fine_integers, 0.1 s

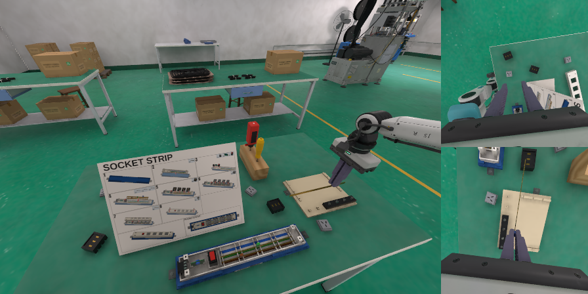R 445 -540 905, 0 -1 -100, 100 0 0, 5. L 349 340 1107, 0 0 -100, 100 1 0, 40. Base. Camera 154 -21 1388, 77 -19 -61, -24 -97 0
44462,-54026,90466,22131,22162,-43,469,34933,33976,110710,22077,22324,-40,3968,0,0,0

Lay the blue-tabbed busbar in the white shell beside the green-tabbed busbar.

42787,-48889,90475,22200,22238,-20,0,34931,33989,110667,22074,22321,-36,3969,0,5,5
